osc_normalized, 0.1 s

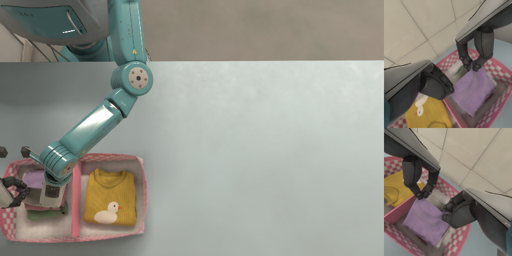R 650 -37 914, -24 24 -94, 96 19 -20, 0, tips 15 42 122, 23 53 125, 4 54 124. L 650 47 913, -23 -24 -94, -97 17 20, 0, tips 14 -42 123, 17 -55 125, 4 -52 123. Base. Camera 740 450 2042, -23 0 -97, -1 100 0

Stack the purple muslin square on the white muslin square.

[0.029, 0.002, -0.008, 0.001, -0.006, -0.001, 1.00, -0.002, -0.015, 0.013, 0.004, 0.012, 0.009, 0.000, 0.010, 0.009, 0.030, 0.002, -0.011, 0.000, 0.000, 0.000, 1.00, 0.000, 0.000, 0.000, 0.000, 0.000, 0.000, 0.000, 0.000, 0.000, 0.000, 0.000, 0.000]
